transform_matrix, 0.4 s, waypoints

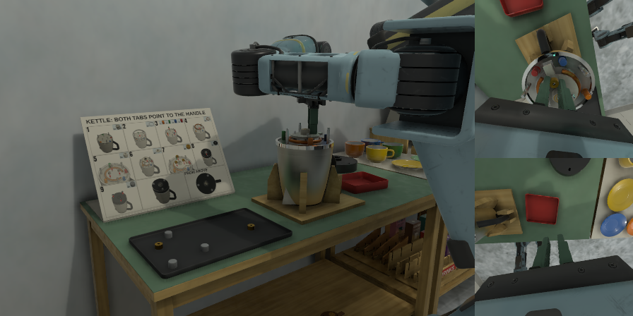R 393 -329 297, -1 0 -100, 1 -100 0, 16. L 448 -29 223, -1 0 -100, -71 71 0, 16. Base. Camera -159 874 395, 69 -68 -23, -70 -71 0
right matrix: 1.000 0.006 -0.013 0.393 0.006 -1.000 0.001 -0.329 -0.013 -0.001 -1.000 0.297; gripper: 0.016
left matrix: -0.708 -0.706 -0.010 0.448 -0.706 0.708 -0.004 -0.029 0.010 0.004 -1.000 0.223; gripper: 0.016
base: 0.000 0.000 0.000

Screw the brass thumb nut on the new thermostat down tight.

right matrix: 1.000 0.006 -0.012 0.393 0.006 -1.000 0.001 -0.329 -0.012 -0.001 -1.000 0.297
left matrix: -0.115 -0.993 -0.012 0.448 -0.993 0.115 -0.005 -0.028 0.007 0.011 -1.000 0.224; gripper: 0.031
base: -0.001 0.000 0.000
